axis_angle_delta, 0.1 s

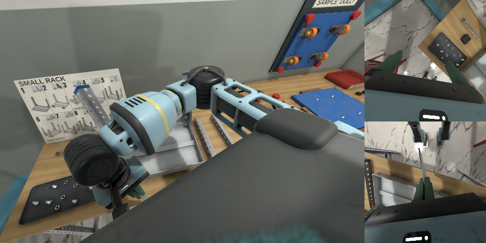R 283 10 146, -13 -13 -98, -18 98 -10, 2. L 407 418 242, 34 8 -94, 25 -97 1, 110. Base. Head -32 49. Camera 130 -42 575, 56 -35 -75, -53 -85 0

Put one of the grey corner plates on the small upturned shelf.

right position: 1.9 5.5 -1.4; rotation: 0.23 0.05 0.97 14.9; gripper: 0.0
left position: 0.0 0.0 0.0; rotation: -0.87 -0.35 -0.34 0.1
base: 0.0 0.0 0.0
